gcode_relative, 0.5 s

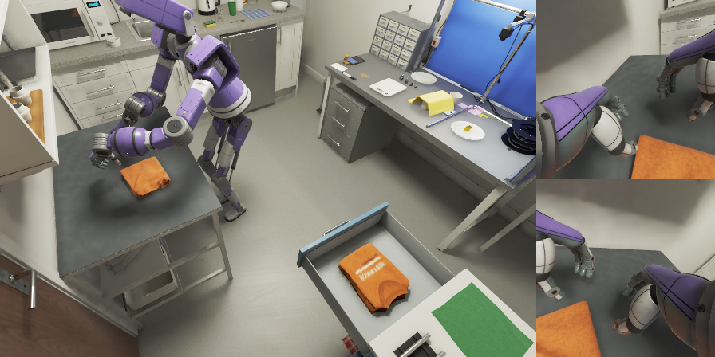R 482 5 103, 16 23 -96, 72 -69 -5, 49, tips 15 15 124, 21 79 125, 4 79 125, -12 80 121. L 563 81 102, -24 -14 -96, -64 77 5, 49, tips 15 -15 124, 21 -79 125, 4 -79 125, -13 -80 121. Base. Camera 535 1196 973, -41 -52 -75, -79 61 0

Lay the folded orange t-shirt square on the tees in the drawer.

T1 G91 G1 X0.0 Y0.0 Z0.0 A0.0 B0.0 C0.0 S50.0
M100 (base) -6.3 23.9 -2.6
